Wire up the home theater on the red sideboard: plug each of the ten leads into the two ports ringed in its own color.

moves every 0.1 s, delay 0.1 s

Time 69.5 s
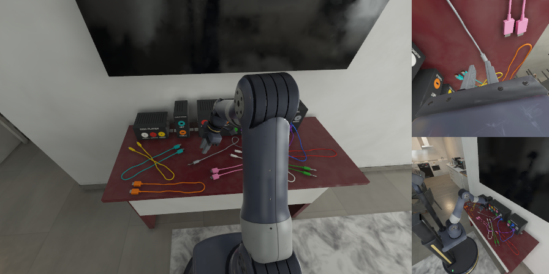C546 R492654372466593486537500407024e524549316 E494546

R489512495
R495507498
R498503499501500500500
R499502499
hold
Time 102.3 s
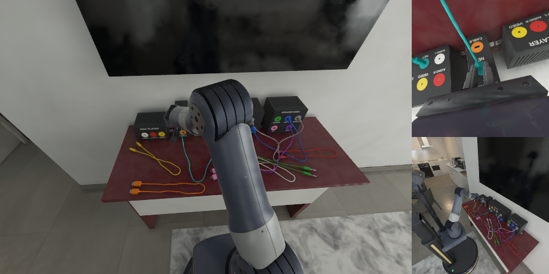C546 R468643407495576565400500493015e507550311 E494546

hold
hold
R501499497
R501491491
R500482485499499500500
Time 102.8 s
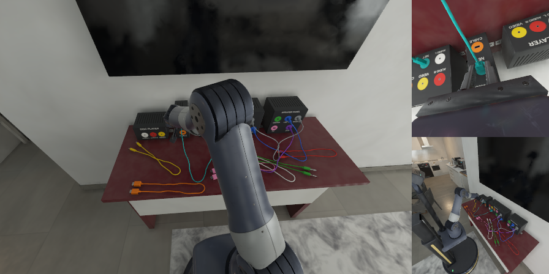C546 R469641406495576564400500493023e507549309 E494546

R495478479495496499500
R487482476490492498500
R475496481484487497500
R463510487481483497500
R453518490487478497500
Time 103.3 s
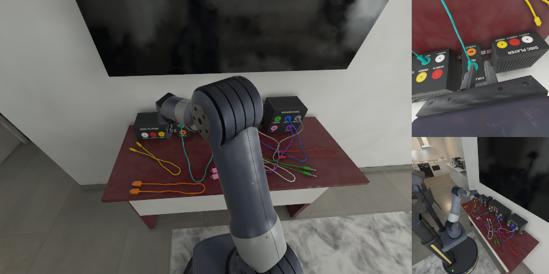C546 R458636396489589545403500474023e506548307 E494546

R449519490494474498500
R450518490498473499500
R449517491499472500500
R448517491500472501500
R450518491500473501500
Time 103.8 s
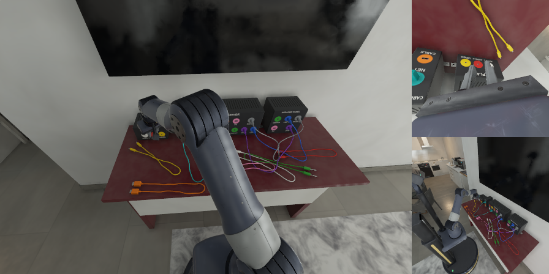C546 R429646391472591529428500430023e494559314 E494546

R449518491500474500500
R450519492500476499500
R459521496499483498500
R472520502499490498500
R485515504
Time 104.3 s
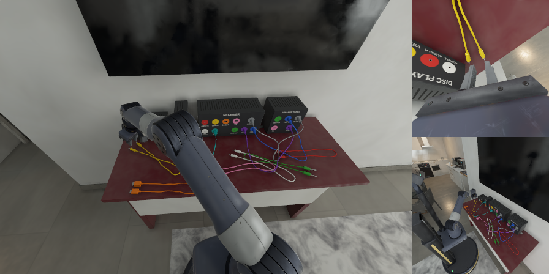C546 R405656388466593515458500409023e481578321 E494546

R493509503500499501500
R497505502
hold
hold
R501501499
R502505497500499500500
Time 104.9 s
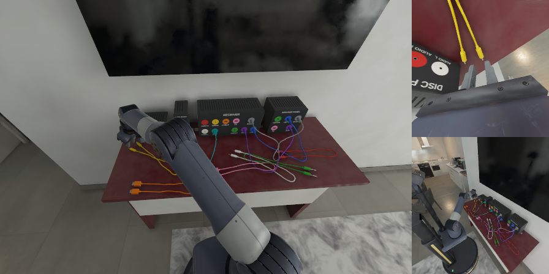C546 R403659390465593515459500409023e479582322 E494546

R503510494500498500500
R504514494501498500500
R503517496501498500500
R502516498
R501514499
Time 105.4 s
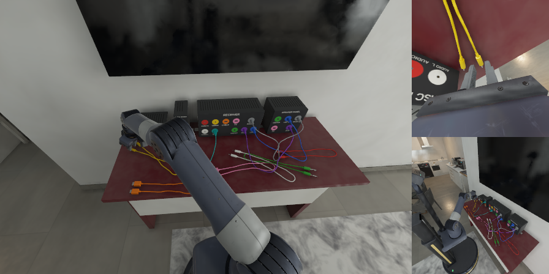C546 R404666388465593515462500407023e479583323 E494546

R501510499
R501507499
hold
hold
R501502499500500500477
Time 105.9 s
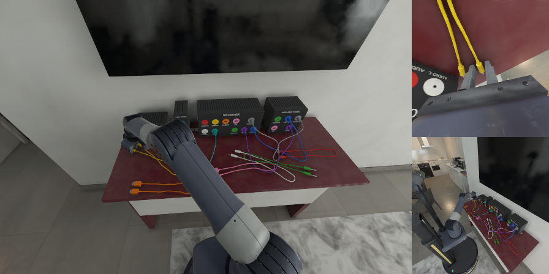C546 R404669388465593515462500407023e479584323 E494546

hold
hold
hold
hold
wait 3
R502492500500501499500
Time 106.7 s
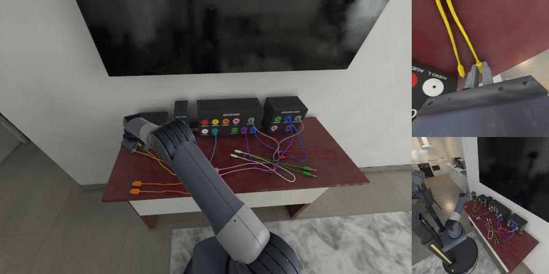C546 R404669387465593514462500407011e479584323 E494546

R503480501500503499500
R506466501500510500500
R512461501500518501500
R522465500500523500500
R532472501500527500500
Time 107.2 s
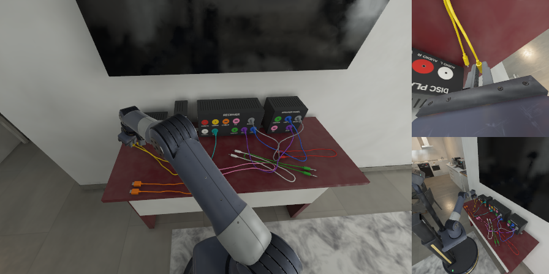C546 R408655388468593521445500416011e483572318 E494546

R539482501500529500500
R543492501500529500500
R544501501500530500500
R544508501500530500500
R539520502500529500500
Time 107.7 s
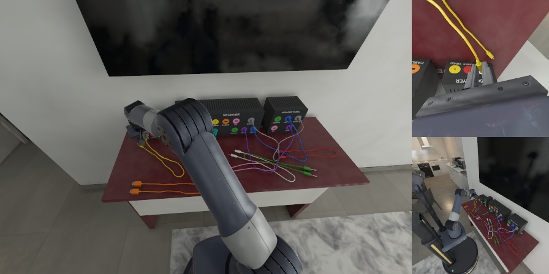C546 R429649389484593534410500457011e491560313 E494546

R532530505500527500500
R519527515500519499500
R508517524500511500500
R503508521500506500500
R501503513
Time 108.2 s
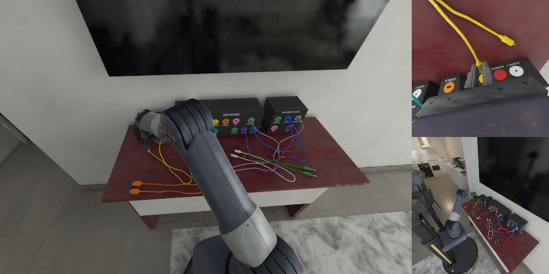C546 R441661397497593537400500493011e489567319 E494546

R500499506
R500500503
hold
hold
hold
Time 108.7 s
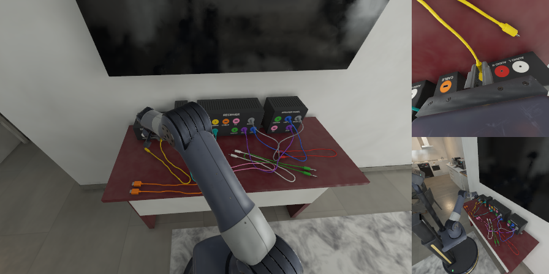C546 R440661400498593538400501493011e489569320 E494546

R500499500
R499499502
R499499503500499501500
R500499504
R501499505
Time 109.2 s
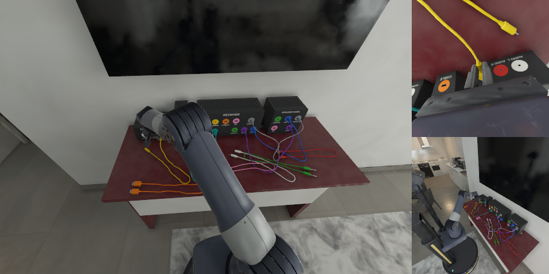C546 R440661401497593538400500492011e489569321 E494546

R500500505
R500500506501500500500
R500499507
R500499508
R500499508
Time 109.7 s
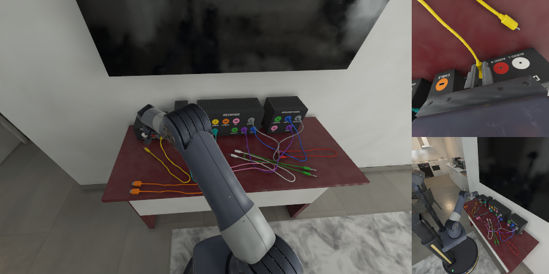C546 R440661404498593537400500493011e489571323 E494546

R499500509
R499500511
R499500513
R499500513
R499500513
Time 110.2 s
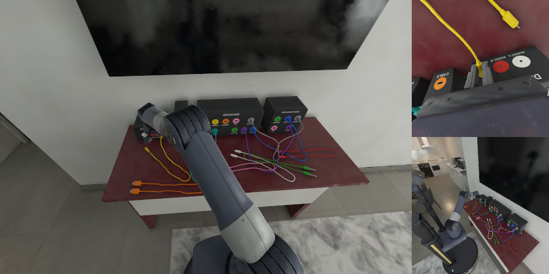C546 R440661406498593535400501493011e488573325 E494546

hold
hold
R500499505
R500499498
R501499497
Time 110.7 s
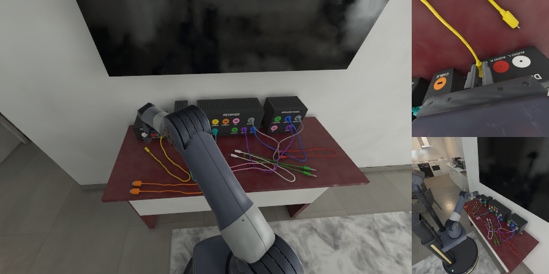C546 R440661405497593537400500493011e489572323 E494546

hold
R501499498
hold
R501499498501500500511
hold
hold
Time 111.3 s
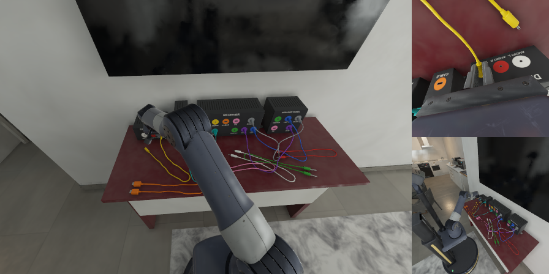C546 R440661404497592538400500493021e489571322 E494546

hold
R501499498
R501490495
R501480491
R502468486
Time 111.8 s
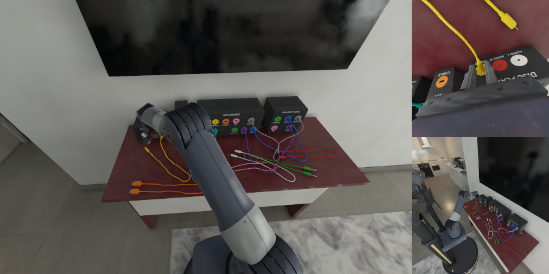C546 R440656402497592538400500492022e490568320 E494546

R501459482500498500500
R498457479500489500500
R494465478499479500500
R486491481499474500500
R478517483500472500500
